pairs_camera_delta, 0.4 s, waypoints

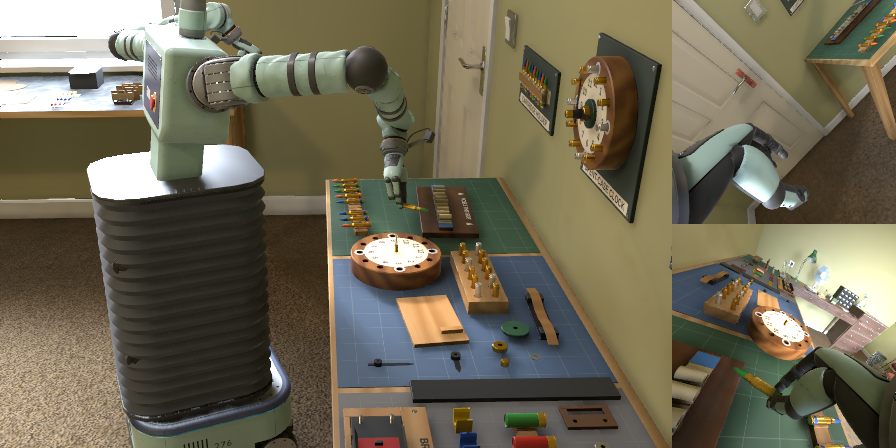R 154 -51 1738, 24 92 31, -43 38 -82, 2, tips 13 29 105, 14 49 106, 5 37 58. L -259 -459 2285, 0 90 43, -100 2 -3, 26, tips 13 -12 104, 13 -66 105, 5 -36 62. Base. Camera 753, -1 -91 -42

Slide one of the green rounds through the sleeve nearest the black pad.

R: position x=+12 y=+14 z=-7 rotation rx=-0.2 ry=-20.5 rz=-9.9 grip=-2 thumb thumb_x=+1 thumb_y=+5 thumb_z=-2 index index_x=+1 index_y=-5 index_z=-2 middle middle_x=+0 middle_y=+0 middle_z=+0 | L: position x=+0 y=+0 z=+0 rotation rx=-0.1 ry=+0.0 rz=-0.3 grip=-1 thumb thumb_x=+1 thumb_y=+0 thumb_z=+0 index index_x=+0 index_y=+0 index_z=+0 middle middle_x=+0 middle_y=+0 middle_z=+0 | base forward=+0 left=+0 turn_left=+0.0
